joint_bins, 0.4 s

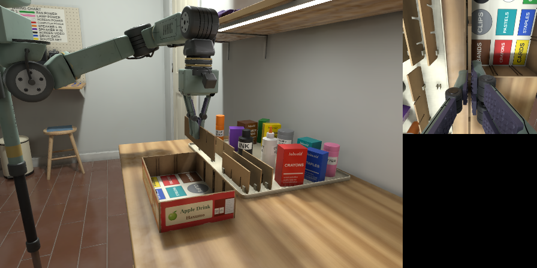R joints -24 110 86 102 69 90 8, 653 -238 924, 0 0 -100, -100 -7 0, 2. Torso joints 612. Base. Camera 495 -832 1082, 26 93 -26, 96 -27 2

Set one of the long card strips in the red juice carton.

167 123 130 120 133 129 98 0 127 128 128 128
